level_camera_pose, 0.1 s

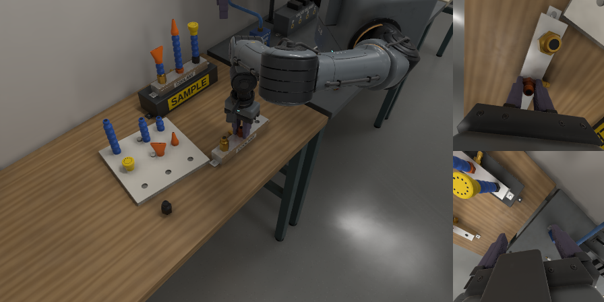R -20 547 1165, 0 100 0, -11 0 99, 94. L 40 756 765, 0 100 1, -84 0 54, 25. Base. Camera 804, -1 74 67, 100 1 0
R495637541500600500489500599094 L510689441500600501416500554025 B500500500

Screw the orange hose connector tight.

L510689441500600501447500585014
